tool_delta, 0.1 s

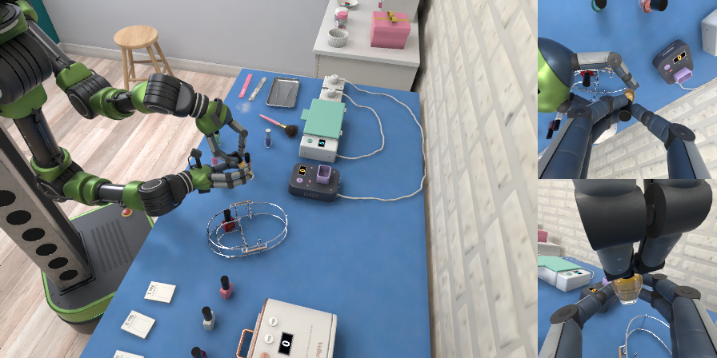R -63 697 661, 99 -10 14, 10 -35 -93, 26, tips 0 -22 144, 12 22 147, -12 20 146. L -83 654 674, 46 85 -26, 82 -29 50, 4, tips 0 12 143, 12 -8 145, -12 -10 146. Camera 1609, 0 74 67, 100 0 0

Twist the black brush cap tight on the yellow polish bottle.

R501500500500500499485t500524490i500476491m500479492 L500501500498500573496t500477488i500517492m500520490
